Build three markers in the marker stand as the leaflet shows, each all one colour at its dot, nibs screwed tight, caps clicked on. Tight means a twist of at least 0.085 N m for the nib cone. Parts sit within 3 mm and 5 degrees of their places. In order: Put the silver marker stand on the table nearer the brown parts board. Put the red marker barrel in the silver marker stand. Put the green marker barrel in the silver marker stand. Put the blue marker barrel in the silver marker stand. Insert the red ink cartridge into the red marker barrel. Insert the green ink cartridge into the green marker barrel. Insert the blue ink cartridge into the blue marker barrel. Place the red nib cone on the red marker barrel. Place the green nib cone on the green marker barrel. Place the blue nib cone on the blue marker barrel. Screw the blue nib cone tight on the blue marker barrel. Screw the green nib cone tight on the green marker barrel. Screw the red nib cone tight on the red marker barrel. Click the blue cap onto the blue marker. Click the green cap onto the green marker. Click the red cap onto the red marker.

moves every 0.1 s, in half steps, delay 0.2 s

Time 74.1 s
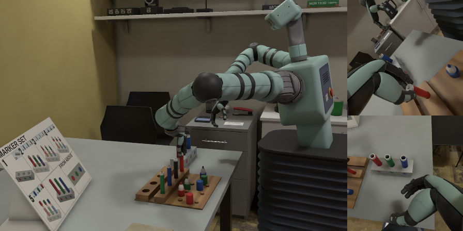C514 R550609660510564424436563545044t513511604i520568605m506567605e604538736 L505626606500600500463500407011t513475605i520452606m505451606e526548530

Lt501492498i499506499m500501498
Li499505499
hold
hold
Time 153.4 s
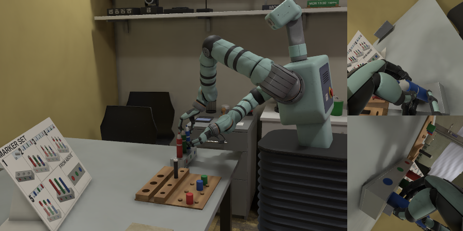C514 R514636666409534525473500404020t513522604i520555605m505556605e607594727 L513622667500600499599500513019t513475605i520444605m505443605e540523622

L499498497503606499500t501484495i499508498m500508497
L501498498503606499500
L503496499501606498500e471508436
L501498498501606498500
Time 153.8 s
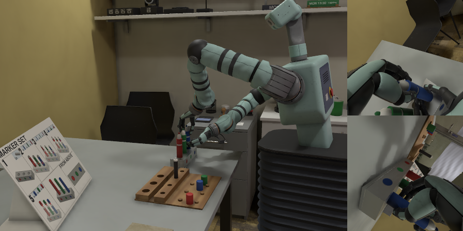C514 R514636666409534525473500404020t514522604i520555605m505555605e607594727 L513622667499600499571500429018t513475604i521445605m505444605e522527597

L500498500503606499500
L500496500503606499500e527480551
L502496501501608498500e519504553
Re499502497 L504496500498608499500e493542526
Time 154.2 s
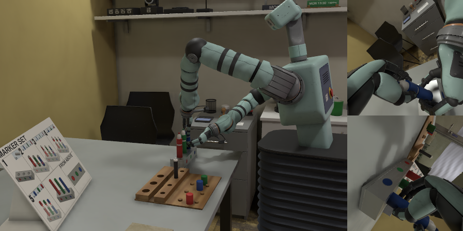C514 R514636666409534525473500404020t514521604i520554605m505554605e607594727 L513623667499600501497501400018t513475605i521445605m505444605e524523598

L504498497498606499500e478570511
L499498497498604499500e481584515
Rt499516496i499494499m500497499 L499496497498606499500e496586537
L499498497500606500500
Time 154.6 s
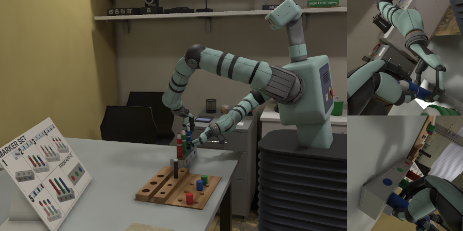C514 R514636666409534525473500404020t514521605i520554605m505553604e607594728 L513623667500600500424500435018t513476605i521446605m505444605e521535602

R500496500500500500500 L503498499500604500500
L504498500497606501500e549580581
L504498500497606501500
Ri499493498m500494498 L505498498498580499500t500484495m500506498e552564560
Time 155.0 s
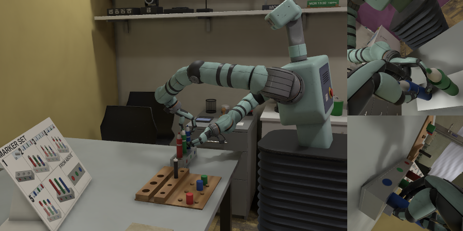C514 R514636666409534525473500404020t513522604i520555606m505555605e607594727 L513622667499600500401499511018t514476605i521445605m505445605e527550617

L507498499500538500500
hold
hold
R499498497 L505496496t500488497i499505499m500504499
